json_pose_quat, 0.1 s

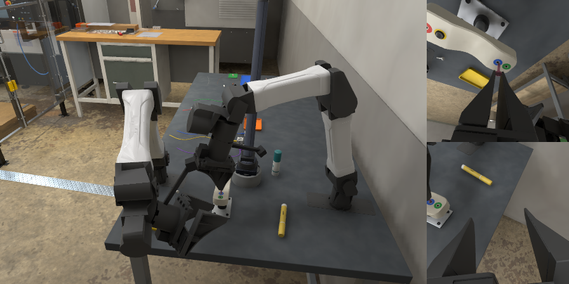R 329 -43 148, -33 78 -53, 78 54 31, 75. L 198 -54 121, 14 -27 -95, 90 43 1, 9. Camera 832 52 643, -84 -17 -51, -20 98 0
{"right": {"position": [0.329, -0.043, 0.148], "rotation": [0.348, -0.337, -0.807, -0.338], "gripper": 0.075}, "left": {"position": [0.198, -0.054, 0.121], "rotation": [0.131, 0.529, 0.835, -0.078], "gripper": 0.009}}

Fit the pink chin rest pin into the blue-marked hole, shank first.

{"left": {"position": [0.197, -0.054, 0.119], "rotation": [0.130, 0.529, 0.835, -0.080], "gripper": 0.000}}
